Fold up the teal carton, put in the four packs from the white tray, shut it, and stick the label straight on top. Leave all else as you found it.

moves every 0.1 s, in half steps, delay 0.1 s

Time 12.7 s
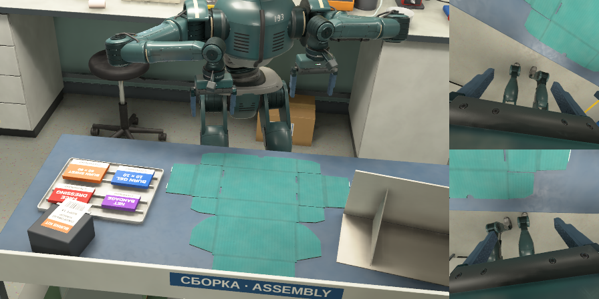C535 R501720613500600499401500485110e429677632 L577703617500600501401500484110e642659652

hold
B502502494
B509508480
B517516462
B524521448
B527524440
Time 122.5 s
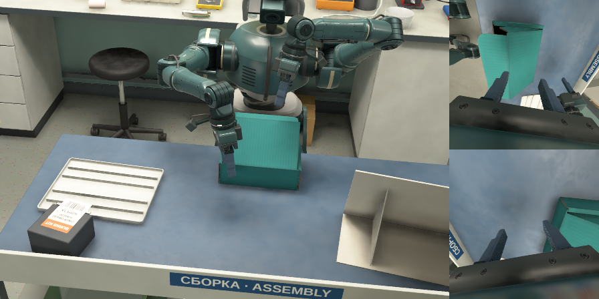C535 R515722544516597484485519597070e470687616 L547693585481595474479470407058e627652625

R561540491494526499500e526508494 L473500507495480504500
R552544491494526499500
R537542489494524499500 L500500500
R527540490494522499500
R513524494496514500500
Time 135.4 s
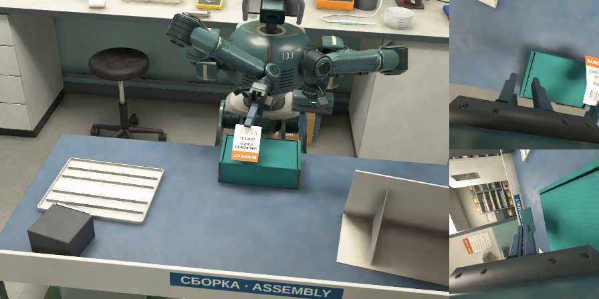C535 R527711582468534411505594534000e477658628 L570712571499600492401500511030e633670615

R531502518500494500500
R524500514501494498500
R514500508
R503500502500498500500
R500500500
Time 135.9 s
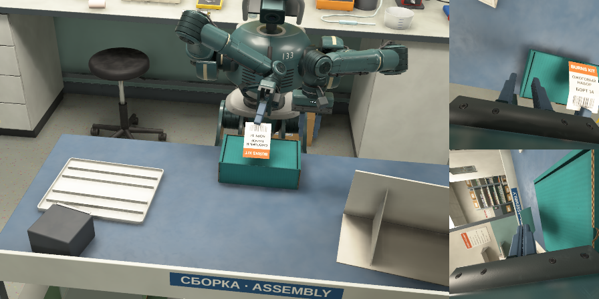C535 R534711586472534410504594534000e484655629 L570712572499600491401500511030e633670615

hold
R499502502 L494502499
R499512509e515490506 L467510493e469494489
R497526517500502500500e528484512 L436518486503500499500e440498479
R494530522e528492504 L419524483505500499500e421504473
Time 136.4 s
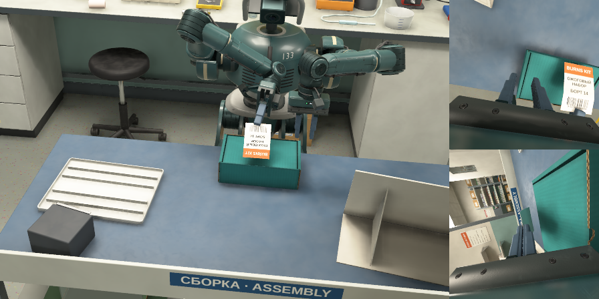C535 R534713587473534410504594534000e485654629 L565713570499600492401500511030e631669614

R495530520500502500500e519504495 L415528483504500500500e417510475
R498530520505502499500 L414528489504500500500
R501532519510502499500 L417528500504502500500
R502534517512500500500 L424528512504502500500
R502534513510500499500 L434528518504500500500
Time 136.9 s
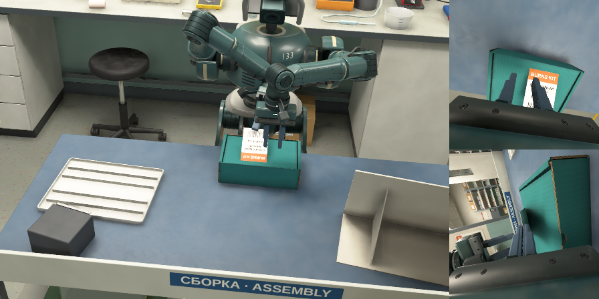C535 R533721592471538412505592538000e490655629 L543720568500600497401500511030e609672608

R500530507510500499500 L449522517
R500524504510500499500 L461516515504500500500
R501514503507500500500 L479508509
hold
hold
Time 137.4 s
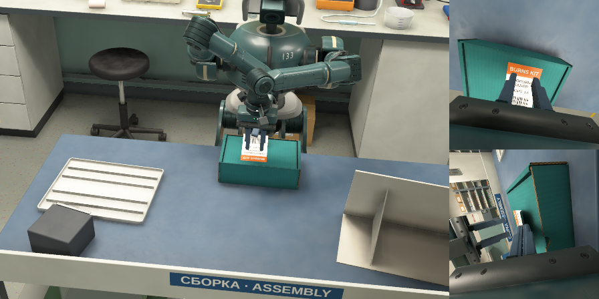C535 R533727594472545415505589545000e490658626 L532725572500600500401500511030e598675607

hold
L500510500
L501520498
L500528496
L500528496
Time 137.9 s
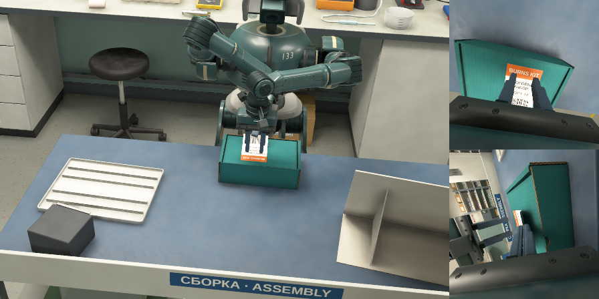C535 R533727594472545415505589545000e490658626 L533728572500600500401500511030e599676607

L499526497
L499522497
L499520497
L501516498
hold
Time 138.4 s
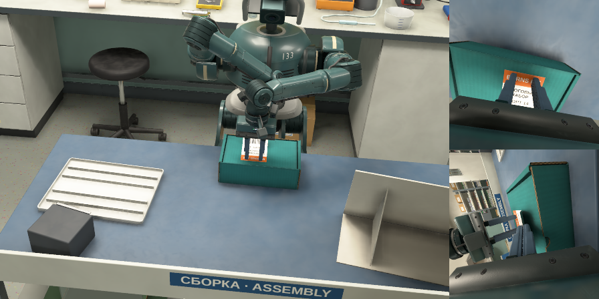C535 R533727594472544415505589545000e490658626 L532733571500600500401500511030e599679606

hold
R499500497 L500510496
R499500490 L499510490 B497500500
R498500483 L499510481 B492500500
R499500478 L499510478 B489500500
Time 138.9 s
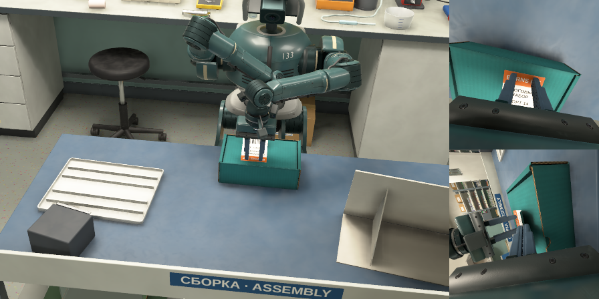C535 R533727593472545415505589545000e490658626 L532733571500600500401500511030e598679606

R499500478 L500510477 B488500500
R498500480 L499510478 B490500500
R499500486 L499510486 B492500500
R500502493 L500510493
hold
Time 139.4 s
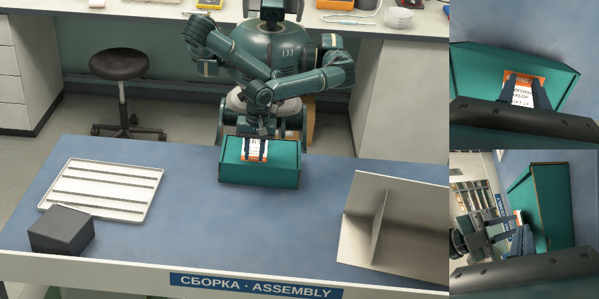C535 R533727594472544415505589545000e488659631 L532733571500600500401500511030e596681611

R500500500
hold
hold
R501498498500500500514 L501506498
R501496503 L501510498
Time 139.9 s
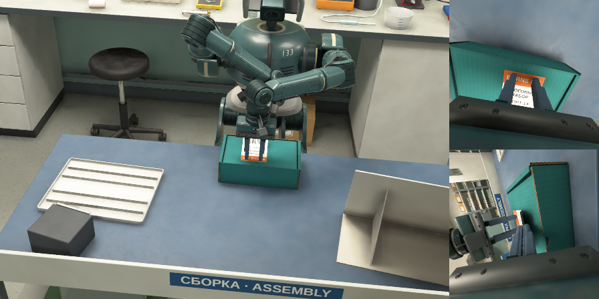C535 R533727594472545415505589545000e488659631 L532733571500600500401500511030e595681611

R502494524498500499495
R504496549
R503510555497498501500e538486510
R501528547496498500500e550484513
R494544518e544504500
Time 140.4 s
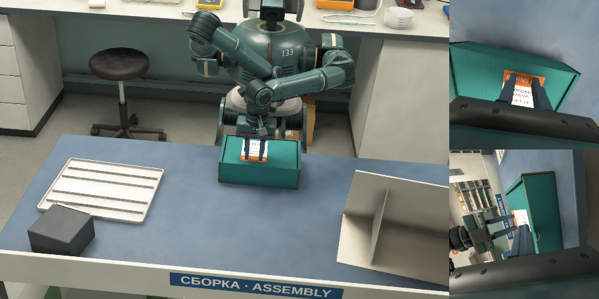C535 R534727603473543414505590543000e492657633 L532733571500600500401500511030e595681611

R492550493 L501510503
R494534487500500500500 L503510518503500499500
L506512538508500498500
R500504500 L505512551510500499500
L504512558513502498500
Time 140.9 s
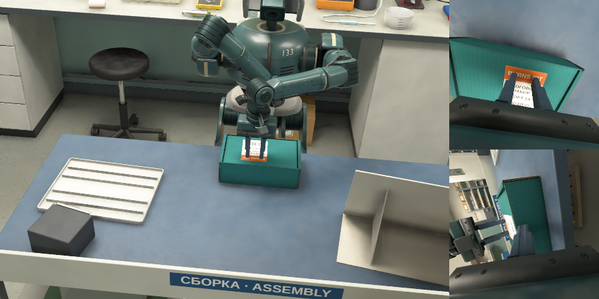C535 R533735604473541413505591542000e499659631 L533733575500600501401500511030e598680611

L505512556513502498500
L505514556513500498500
L505514559513500498500
L506514561513500498500
L504514560515500497500
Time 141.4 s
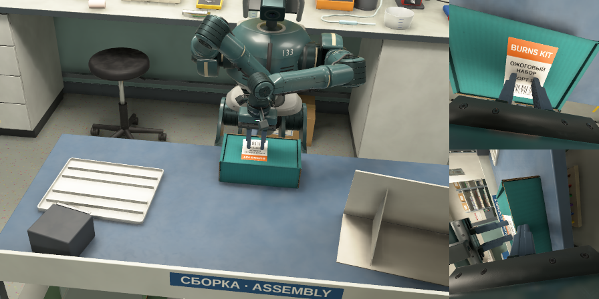C535 R533735604473542413505591542000e499660631 L535733587501600507401500511030e603679611

L505514556514502499500
L505514540
L501514522508500498500
hold
hold
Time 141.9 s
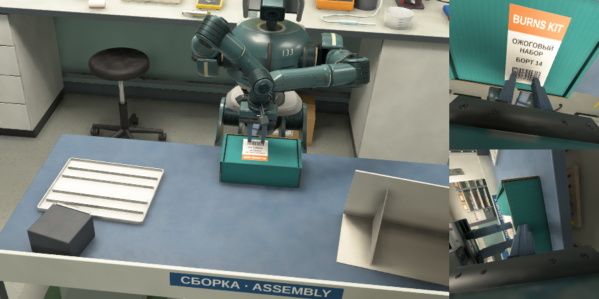C535 R533735604473542413505591542000e499660631 L535733595501599512401500511030e606679611

R481476505510500499500 L500478507500502500500
R462450517520500498540 L503444506496502500520e504466514
R447436525523500497540 L508416502492500502500e510452519
R442440524524500498540 L522414499492500502500e518452522
R439446518524500498540 L544428491491500499500e537464519
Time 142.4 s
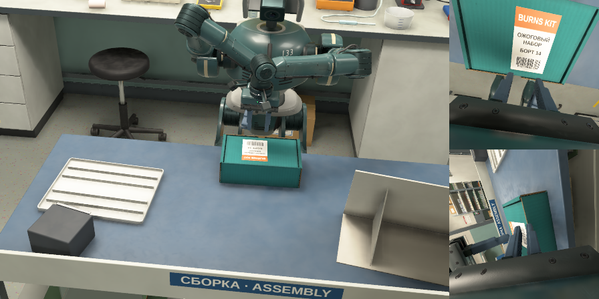C535 R524725608474553420506584554014e483653637 L537721596501600508401500512046e607673614

R436448514524500498500 L564444489491500499500
R440452512523500497500 L575460486490500501500
R446458510522500499500 L577470487490500501500
R457468507523502500500 L572476488490500501500
R467474504522502499500 L563478488490500501500
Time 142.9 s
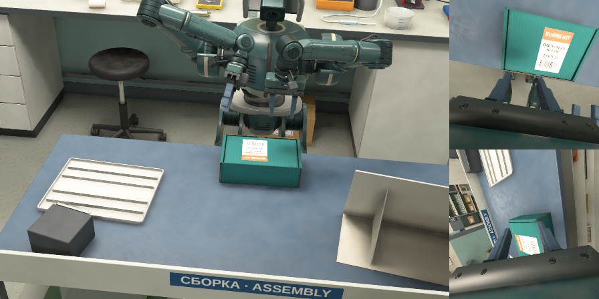C535 R509713612475570433508570571050e452652653 L554709593500600499401500512050e622667618

R482486503513500498500 L552484491491500499500
L539488492491500499500e534494517
L521492496e520492514
hold
hold
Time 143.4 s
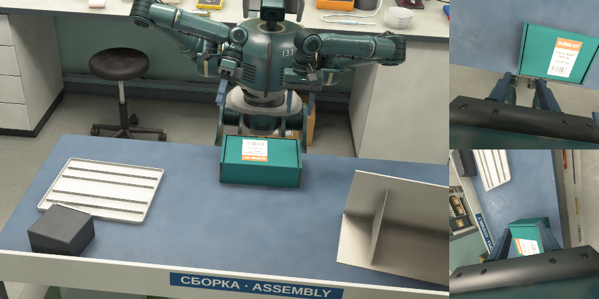C535 R506710612476575439509564576050e446655657 L565705591499600492401500512050e633666623

L500502500
hold
hold
hold
hold
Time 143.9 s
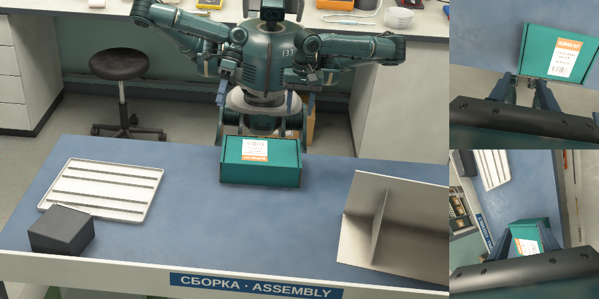C535 R505710612476575439509564576050e446655657 L565705591499600492401500512050e633666623

hold
hold
hold
hold
hold
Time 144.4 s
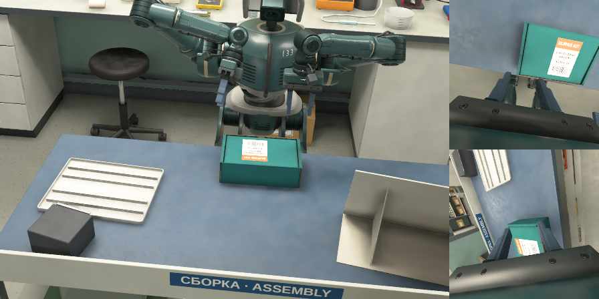C535 R505710612476575439509565576050e446655657 L565705591499600492401500512050e633666623

done
